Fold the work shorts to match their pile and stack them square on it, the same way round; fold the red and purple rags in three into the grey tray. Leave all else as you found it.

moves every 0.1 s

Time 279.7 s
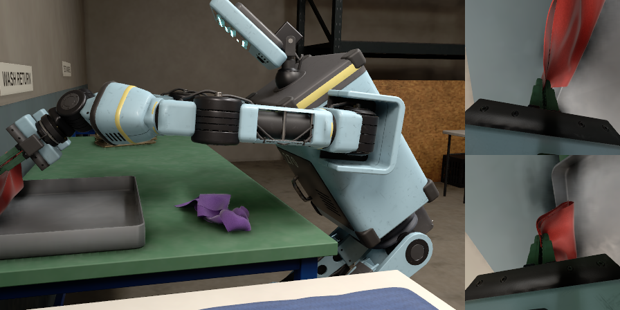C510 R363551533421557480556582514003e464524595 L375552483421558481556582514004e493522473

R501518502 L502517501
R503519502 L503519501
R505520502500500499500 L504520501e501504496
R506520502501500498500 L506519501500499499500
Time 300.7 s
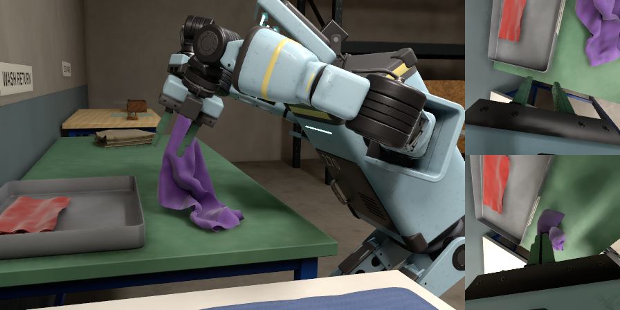C510 R467521547476594475559534573002e491501630 L469537467454588516588542521041e560514425

R496478504494513507500e506487507
R495478504494513506500e507486507
R495478504494513506500
R495477504494513507500
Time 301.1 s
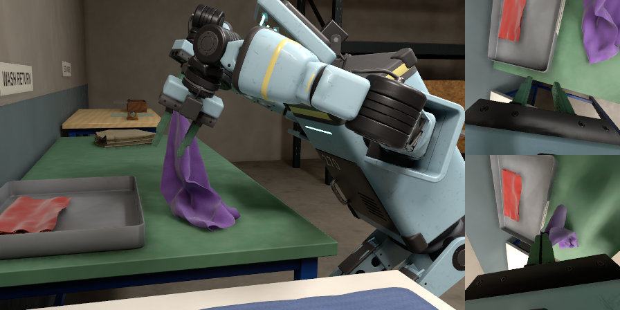C510 R465511548462589473568546557002e493496633 L469537467454588516588542521041e560514425

R495476504494513507500
R494476504494513506500
R494475504494513506500
R494474504494513507500
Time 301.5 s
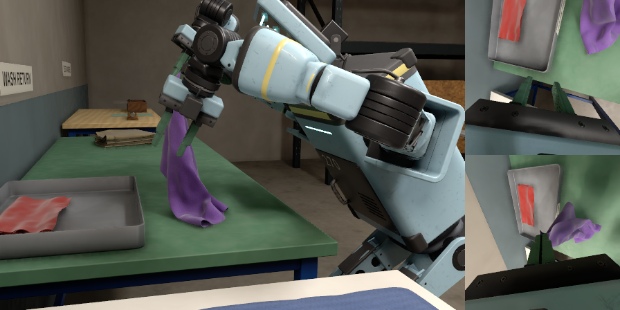C510 R463502550451583474572556541002e496491633 L469536467454588516588542521041e560514425

R493471504495510508500
R492467505496508510500e510484500
R490464505496507510500e511482499
R488461505496506510500
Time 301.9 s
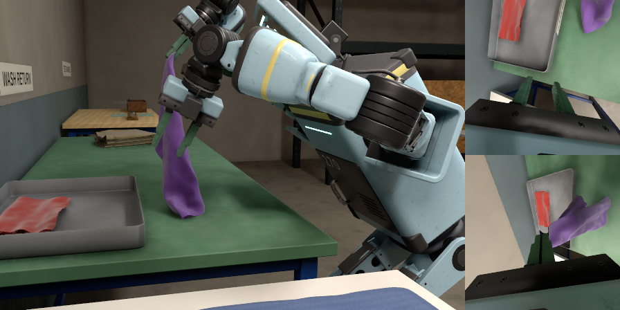C510 R459487552435573476568569525002e500484633 L469537467454588516588542521041e560514425

R487462504497506511500
R488465503497506511500e503494491
R490470503497506511500e501498493
R492477503497505510500
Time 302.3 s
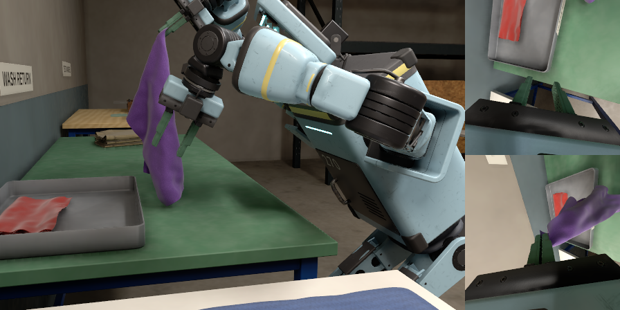C510 R454472554423561479558579516002e502481630 L469537467454588516588542521041e560514425

R496487501498503506500
hold
R500500500
hold
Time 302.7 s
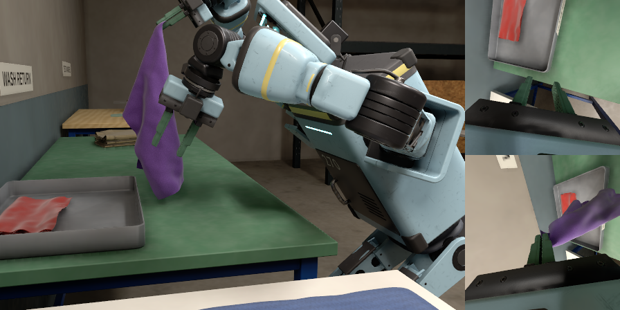C510 R453469554420556481554583514002e502480629 L469537467454588516588542521041e560514425

hold
hold
hold
hold
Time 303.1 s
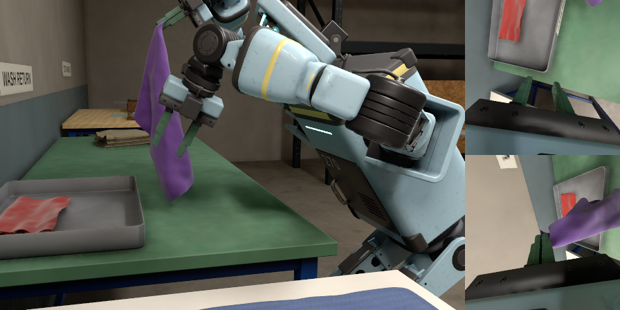C510 R453469554420556481555583514002e502480629 L469536467454588516588542521041e560514425

hold
hold
hold
hold
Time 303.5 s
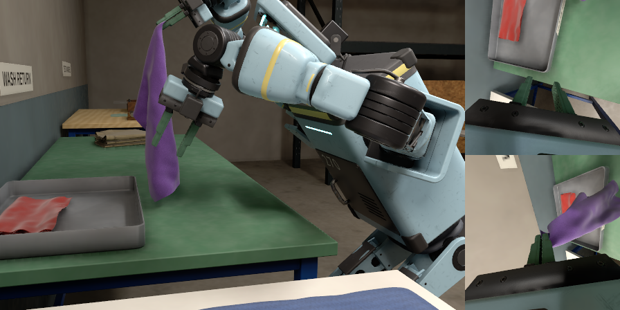C510 R453469554420556481555583514002e502480629 L469537467454588516588542521041e560514425

hold
hold
hold
hold
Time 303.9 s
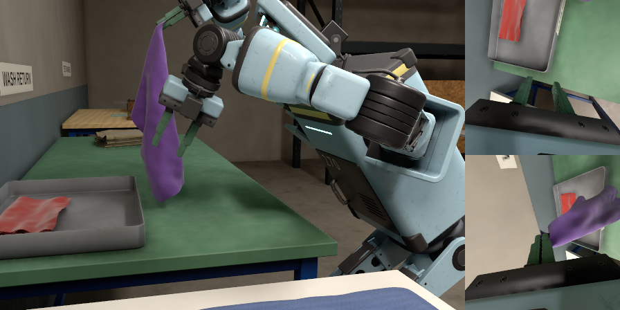C510 R453469554420556481555583514002e502480629 L469537467454588516588542521041e560514425

hold
hold
hold
hold
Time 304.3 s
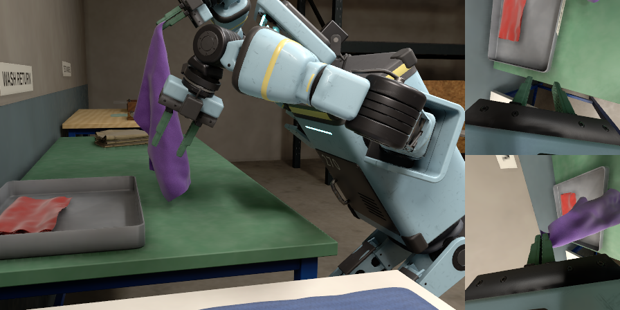C510 R453469554420556481555583514002e502480629 L469537467454588516588542521041e560514425

hold
hold
hold
hold
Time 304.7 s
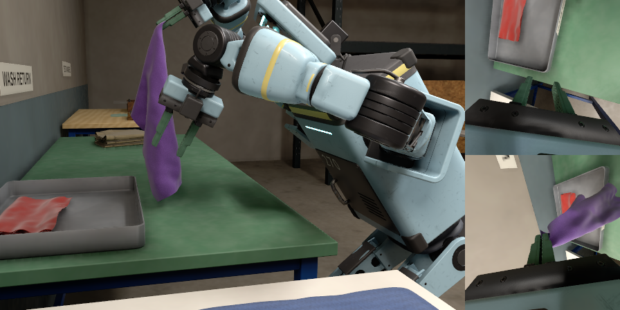C510 R453469554420556481555583514002e502480629 L469537467454588516588542521041e560514425

hold
hold
hold
hold
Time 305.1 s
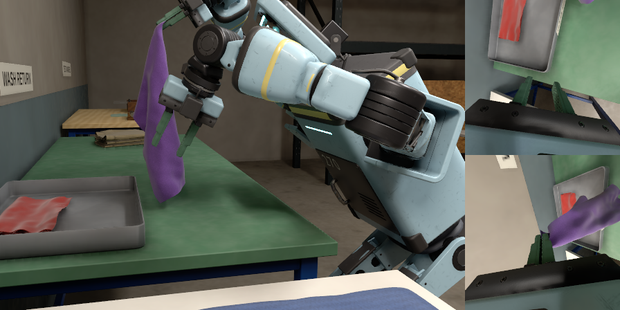C510 R453469554420556481555583514002e502480629 L469537467454588516588542521041e560514425

hold
hold
hold
hold
